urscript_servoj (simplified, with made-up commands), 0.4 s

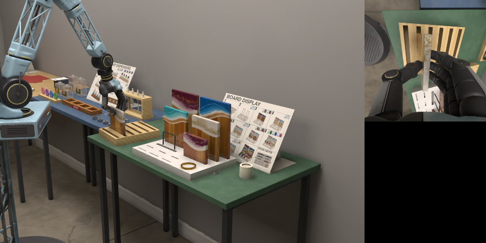R joints -32 19 6 131 -8 15 17, 492 320 159, 20 15 -97, 86 44 25, 10, tips 0 -18 175, 30 15 178, 0 15 177, -30 15 178. Torso joints 528. Base. Camera 595 -2060 812, 10 95 -29, 99 -10 0
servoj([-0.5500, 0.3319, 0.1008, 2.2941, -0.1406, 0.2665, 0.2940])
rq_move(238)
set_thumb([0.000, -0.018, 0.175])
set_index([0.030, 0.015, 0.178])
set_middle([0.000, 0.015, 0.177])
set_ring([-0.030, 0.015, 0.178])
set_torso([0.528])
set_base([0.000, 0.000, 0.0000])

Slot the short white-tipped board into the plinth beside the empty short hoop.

servoj([-0.4724, 0.2627, 0.1465, 2.2703, -0.0956, 0.3590, 0.2158])
rq_move(255)
set_thumb([0.000, 0.002, 0.167])
set_index([0.030, 0.005, 0.174])
set_middle([0.000, 0.007, 0.174])
set_ring([-0.030, 0.005, 0.174])
set_base([0.000, 0.000, -0.0002])
